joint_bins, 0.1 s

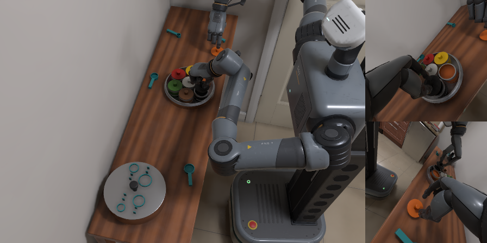R joints -41 79 38 113 120 -79 -74, 355 -454 63, 1 -1 -100, 26 97 -1, 17, tips 17 23 123, 26 70 125, 6 44 75, -13 40 67. L joints 76 18 -78 111 40 -82 79, 432 -199 88, 1 2 -100, -86 51 0, 3, tips 15 -30 123, 24 -55 125, 6 -45 64, -14 -43 56. Torso joints 646. Base. Camera 492 737 1209, 1 -56 -83, -100 -1 0

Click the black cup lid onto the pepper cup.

128 128 128 128 128 128 128 47 128 128 128 128 128 128 128 128 128 128 128 128 127 128 127 128 127 129 128 0 128 128 128 128 128 128 128 128 128 128 128 128 128 128 128 128
